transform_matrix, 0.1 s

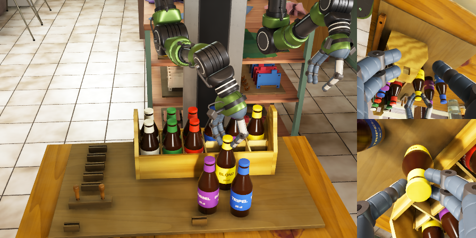R 614 54 925, 0 0 -100, -60 -80 0, 18, tips 0 -17 145, 12 18 146, -12 18 146. L 425 322 1024, 17 -30 -94, 87 49 0, 39, tips 0 29 145, 12 -27 146, -12 -27 146. Base. Camera 1645 1 1599, -86 -7 -51, -8 100 0
right matrix: 0.802 -0.597 -0.001 0.614 -0.597 -0.802 -0.001 0.054 0.000 0.001 -1.000 0.925; gripper: 0.018; thumb: 0.000 -0.017 0.145; index: 0.012 0.018 0.146; middle: -0.012 0.018 0.146
left matrix: -0.458 0.873 0.169 0.425 0.820 0.488 -0.300 0.322 -0.344 0.002 -0.939 1.024; gripper: 0.039; thumb: 0.000 0.029 0.145; index: 0.012 -0.027 0.146; middle: -0.012 -0.027 0.146
base: 0.000 0.000 0.000

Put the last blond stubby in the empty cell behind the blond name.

right matrix: 0.802 -0.597 0.000 0.614 -0.597 -0.802 0.000 0.054 0.000 0.000 -1.000 0.946; gripper: 0.002; thumb: 0.000 0.002 0.136; index: 0.012 0.002 0.140; middle: -0.012 0.001 0.140
left gripper: 0.038
